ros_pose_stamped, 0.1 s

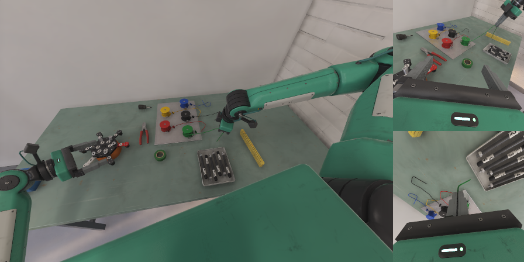R 473 -278 164, 30 0 -95, -77 58 -25, 1. L 510 248 189, 39 -87 -30, -91 -41 1, 110. Base. Head -20 50. Camera 125 -27 642, 60 -22 -77, -34 -94 0
right_pose: {position: {x: 0.4733, y: -0.2776, z: 0.1638}, orientation: {x: -0.452, y: 0.879, z: -0.072, w: 0.136}}
right_gripper: {position: 0.0010}
left_pose: {position: {x: 0.5101, y: 0.2484, z: 0.1889}, orientation: {x: 0.679, y: -0.435, z: 0.494, w: 0.325}}
left_gripper: {position: 0.1100}
base: {forward: 0.0000, left: 0.0000, turn_left: 0.000}
head: {pan: -0.345, tilt: 0.874}

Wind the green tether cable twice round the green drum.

right_pose: {position: {x: 0.5292, y: -0.3222, z: 0.1673}, orientation: {x: -0.401, y: 0.892, z: -0.110, w: 0.179}}
right_gripper: {position: 0.0000}
left_pose: {position: {x: 0.5105, y: 0.2482, z: 0.1890}, orientation: {x: 0.679, y: -0.435, z: 0.494, w: 0.325}}
head: {pan: -0.343, tilt: 0.875}
